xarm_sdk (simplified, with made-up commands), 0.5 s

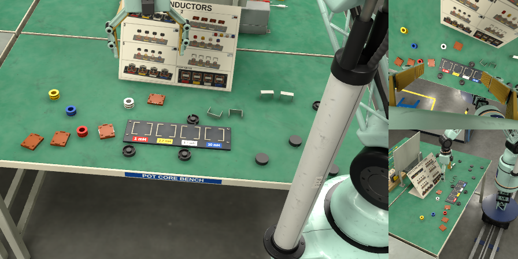R 594 464 276, 0 0 -100, 0 -100 0, 176. Base. Camera -451 498 1065, 68 -12 -73, -12 -99 5
arm.set_servo_cartesian([594.3, 464.5, 276.5, 179.8, 0.0, 0.0])
arm.set_gripper_position(849)
base.move(0.0, 0.0, 0.0)

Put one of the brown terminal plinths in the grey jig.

arm.set_servo_cartesian([593.9, 464.6, 276.6, 180.0, 0.0, 0.0])
arm.set_gripper_position(850)
base.move(4.1, 22.2, 9.2)
